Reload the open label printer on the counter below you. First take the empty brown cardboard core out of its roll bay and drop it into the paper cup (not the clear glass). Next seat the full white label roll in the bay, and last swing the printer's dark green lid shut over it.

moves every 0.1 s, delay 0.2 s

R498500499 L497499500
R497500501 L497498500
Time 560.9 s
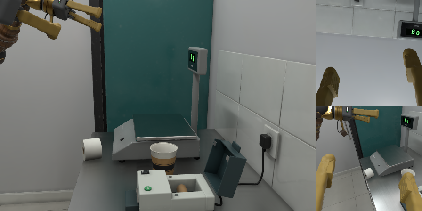C513 R440492389511520597590539482100e441464263 L457490470594534510479531593100e350515497

R497505501e503512501 L497503500e507488505
R498512501e503519500 L497511500e506495505
R498519501e503527500 L497519500e507503505
R498525501e504533500 L497525500e506509504
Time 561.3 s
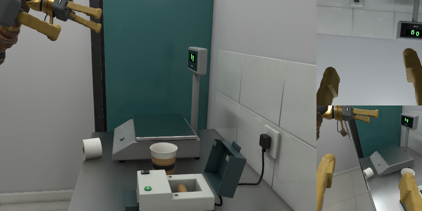C513 R440493389511520597590540482100e441465263 L457490470594534510479531593100e349515497

R497532500e506539501 L497531500e505514503
R497532500e506539500 L497531500e505514503
R497530500e505537500 L497529500e505513504
R498526501e503534500 L497525500e506510505
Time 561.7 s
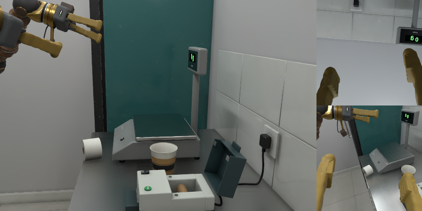C513 R440502389511520597590540482100e441472263 L457499470594534510479531593100e349523497

R498527501e503535500 L497527500e506511505
R498528501e503535500 L497527500e507512505
R498529501e503536500 L498528500e506513505
R498528500e503535500 L498527500e507513505
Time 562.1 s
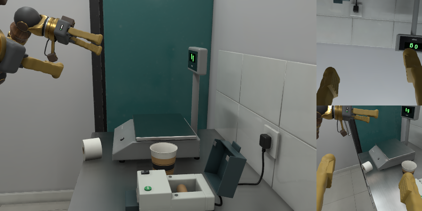C513 R440511389511520597590540482100e442482263 L457508470594534510479531593100e349532497

R497526500e502533500 L497526501e507511505
R497527500e502534500 L497526501e506512505
R497528501e503535500 L497527500e506512505
R498528501e503535500 L497527500e506513505
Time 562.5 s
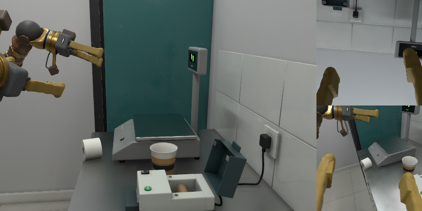C513 R440520389511520597590540482100e442491263 L457518470594534510479531593100e349541497

R498528501e503535500 L498527500e506513505
R498528500e503535500 L497527500e506513504
R497526500e503533500 L497526500e506512504
R498522500e501529500 L497521500e507508505
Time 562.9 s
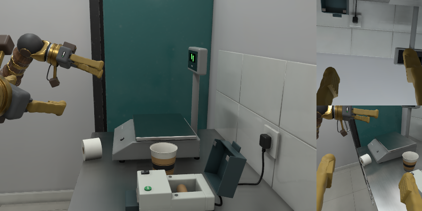C513 R440530389511520597590540482100e442501263 L457527470594534510479531593100e349550497

R498515501e499522500 L498515500e509502506
Re500515500
hold
hold
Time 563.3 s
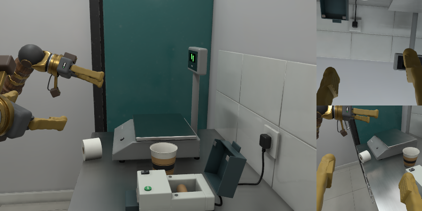C513 R440537389511520597590540482100e441508263 L457534470594534510479531593100e349558497

hold
L497499500
hold
L497499500500500500460
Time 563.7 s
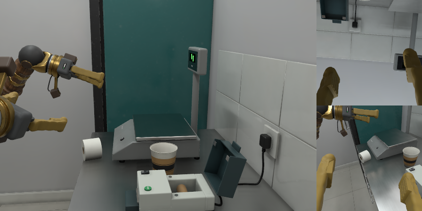C513 R440537389511520597590540482100e441509263 L457534470594534510479531593100e350559498

L502503497498498502460
L509509492495494504460
R498499500 L518517486491490508460
L525522482488487511475
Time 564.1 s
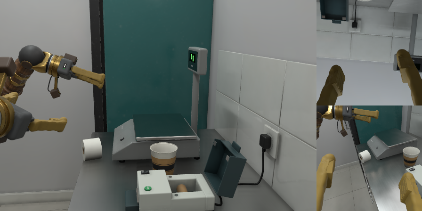C513 R440537390511520597590540482100e441509263 L458535470593535511478532592073e350559498

L529526480486485512500
L530527479485484513500
L530528478485484513500e560413485
L530528477485484513500e565424478
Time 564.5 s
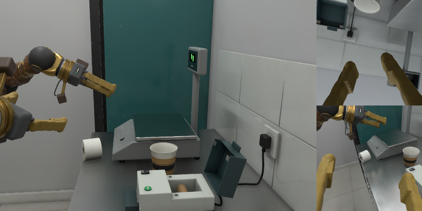C513 R440537389511520597590540482100e441509263 L466542465587547518461540583038e357541500

L531528476485484513500e569437472
L531528476485484513500
L531527476485484513500
L530527476485484513500
